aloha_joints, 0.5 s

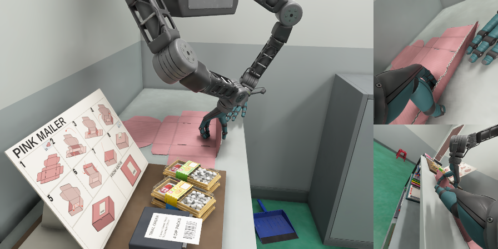R joints -60 42 -9 93 -78 52 35, -58 -285 810, -3 23 -97, -16 96 23, 29, tips 55 104 75, 27 143 96, 4 153 102, -18 145 98. L joints -39 6 -74 80 -68 -72 106, -87 -68 824, -15 -2 -99, -98 -13 15, 60, tips 15 -12 124, 20 -86 125, 4 -87 125, -12 -85 122. Torso joints 576. Base. Camera -717 851 1358, 60 -69 -40, -75 -66 1
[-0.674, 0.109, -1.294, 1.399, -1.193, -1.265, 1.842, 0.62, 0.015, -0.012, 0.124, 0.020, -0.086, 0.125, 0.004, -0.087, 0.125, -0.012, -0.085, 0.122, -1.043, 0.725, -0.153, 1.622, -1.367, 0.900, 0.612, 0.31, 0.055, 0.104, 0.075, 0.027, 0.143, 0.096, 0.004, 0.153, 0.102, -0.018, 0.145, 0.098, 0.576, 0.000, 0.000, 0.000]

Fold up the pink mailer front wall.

[-0.654, 0.096, -1.280, 1.360, -1.178, -1.239, 1.851, 0.57, 0.015, -0.009, 0.124, 0.021, -0.077, 0.125, 0.004, -0.079, 0.125, -0.012, -0.080, 0.122, -1.039, 0.712, -0.171, 1.633, -1.372, 0.889, 0.633, 0.31, 0.056, 0.104, 0.074, 0.027, 0.143, 0.096, 0.004, 0.153, 0.102, -0.018, 0.145, 0.097, 0.575, 0.000, 0.000, 0.000]
